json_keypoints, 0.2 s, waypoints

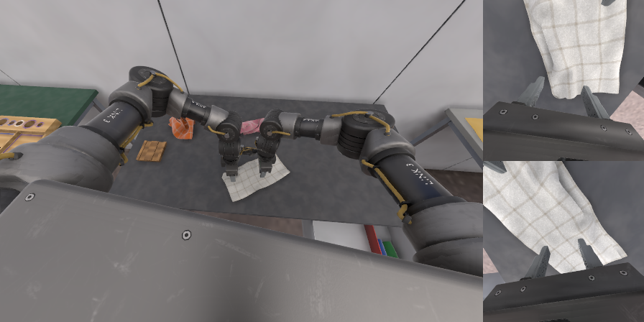R 472 -8 850, 0 1 -100, 97 23 0, 55. L 431 122 849, 0 0 -100, -97 -24 0, 72. Base. Head 12 60. Camera 115 14 1524, 49 10 -87, 21 -98 0
{"right": {"points": [471.8, -8.5, 969.5, 435.4, -16.5, 849.4, 508.6, 1.1, 849.7]}, "left": {"points": [430.8, 122.0, 969.3, 386.4, 110.6, 849.2, 475.8, 132.5, 849.4]}, "base": [0.0, 0.0, 0.000], "head": [0.210, 1.048]}

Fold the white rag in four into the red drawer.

{"right": {"points": [467.2, -17.2, 970.3, 429.9, -18.9, 850.2, 505.1, -13.9, 850.4]}, "left": {"points": [441.8, 118.7, 970.2, 397.4, 115.0, 850.1, 486.7, 121.3, 850.3]}}
